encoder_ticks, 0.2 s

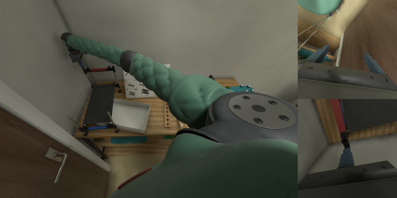R joints 74 10 -63 40 62 -93 -32, 1063 -119 1111, 0 0 -100, -84 54 0, 0. L joints -57 34 -15 122 -19 -34 38, 155 299 697, 49 -6 -87, 21 98 5, 110. Torso joints 898. Base. Head -38 50. Camera 119 -45 1653, 50 -40 -77, -62 -79 0
2892,2166,1330,2508,2751,995,1684,0,1400,2430,1877,3432,1836,1661,2476,110,898,0,0,2048,1613,2615

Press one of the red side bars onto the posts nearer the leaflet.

2885,2159,1329,2491,2747,1007,1676,0,1402,2433,1876,3432,1840,1659,2475,110,897,0,0,2048,1615,2614
